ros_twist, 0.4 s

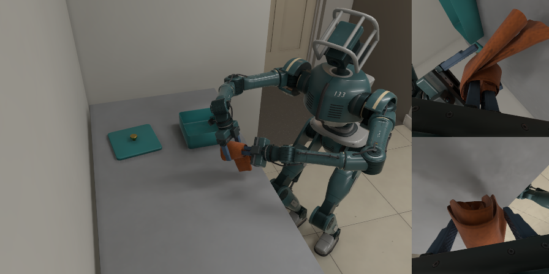R 569 -125 127, -9 34 -94, -97 -24 1, 81. L 567 -98 151, 23 -92 -31, 64 38 -66, 4. Base. Camera 1512 687 1131, -56 -58 -60, -72 69 0

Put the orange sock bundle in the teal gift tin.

right_twist: {linear: {x: 0.000, y: 0.000, z: -0.003}, angular: {x: 0.00, y: 0.00, z: 0.00}}
right_gripper: {position: 0.039}
left_twist: {linear: {x: 0.000, y: 0.000, z: 0.000}, angular: {x: 0.00, y: 0.00, z: 0.00}}
left_gripper: {position: 0.000}
cmd_vel: {linear: {x: 0.000, y: 0.000}, angular: {z: 0.000}}
